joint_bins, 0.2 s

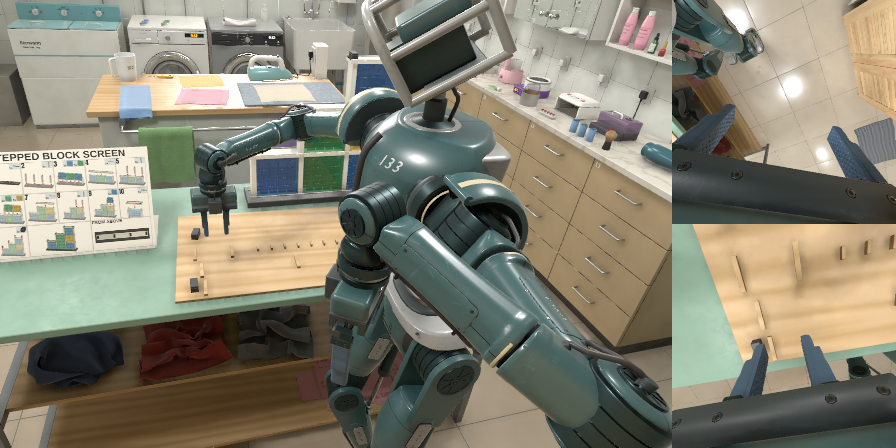R joints 47 65 -58 105 -109 87 123, 416 -348 152, 0 -2 -100, -100 -6 0, 40. L joints 123 89 -94 144 -65 106 -156, 238 302 373, 0 -1 -100, 57 82 -1, 110. Torso joints 481. Base. Camera 408 738 855, -24 -81 -53, -97 24 7

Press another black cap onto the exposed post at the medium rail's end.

129 100 122 100 116 124 124 93 128 128 128 128 128 128 128 255 128 128 128 128
